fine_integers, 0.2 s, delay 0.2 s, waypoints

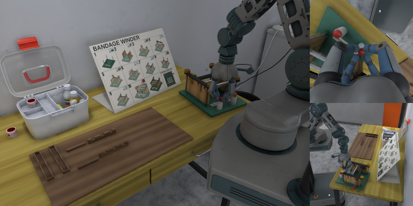R 281 -324 74, -1 0 -100, 53 85 0, 23, tips 0 -21 157, 21 0 157, 0 21 157, -21 0 157. Base. Camera 32 637 624, 44 -73 -52, -86 -52 0
28135,-32424,7389,-8581,-30147,-37,2337,0,-2128,15690,2133,0,15703,0,2109,15697,-2147,0,15719,0,0,0

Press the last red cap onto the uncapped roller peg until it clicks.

28082,-32347,7980,-8463,-30229,55,4054,0,-3428,15690,3433,0,15703,0,3409,15697,-3447,0,15719,7,-8,-4
